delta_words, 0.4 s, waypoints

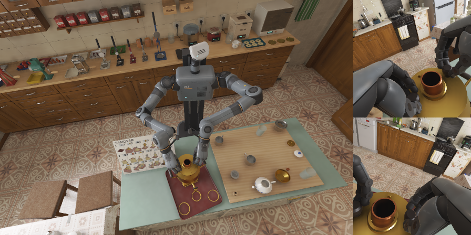R -62 959 353, 34 94 3, 10 -1 -99, 16, tips 17 31 123, 25 65 124, 6 63 124, -13 40 60. L 39 959 394, -34 94 -4, -10 0 100, 17, tips 18 -31 123, 25 -64 124, 6 -65 124, -13 -40 59. Base. Camera 1238, -6 80 60, 100 8 0

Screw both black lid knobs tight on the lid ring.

R down 1 near 1 cw 30 close 15t501511497i499493498m500495498r500501497 L right 2 down 1 near 1 cw 30 close 15t500489497i499507498m500508498r500499498 B500500500
